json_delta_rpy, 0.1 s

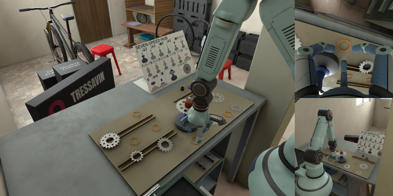R 334 57 869, 0 0 -100, 23 97 0, 47, tips 0 -32 133, 27 15 132, -27 16 132. Base. Camera -4 570 1490, 65 -50 -58, -63 -77 -4

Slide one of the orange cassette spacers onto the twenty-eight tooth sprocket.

{"arm": {"position": {"x": 0.2, "y": 0.0, "z": -4.1}}}
